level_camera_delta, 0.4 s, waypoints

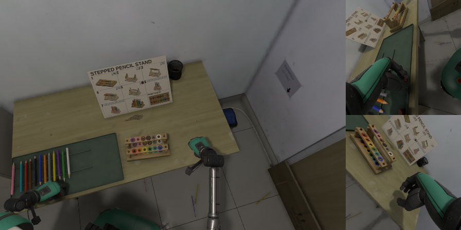R 115 1037 314, 10 99 7, -50 -1 87, 24, tips 15 27 124, 21 66 125, 4 66 126, -13 67 122, -28 69 110. L -542 1158 131, -1 100 -1, -70 -2 -71, 8, tips 15 -31 127, 24 -51 125, 7 -57 125, -9 -40 66, -21 -39 60. Base. Camera 1937, 1 90 44, 100 -1 0

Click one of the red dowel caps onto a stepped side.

R499501502500500500501t500500500i500500500r500499500l500500500 L500508501501500499493t501484495i498504499m500504499r500500495l500500497 B500500500
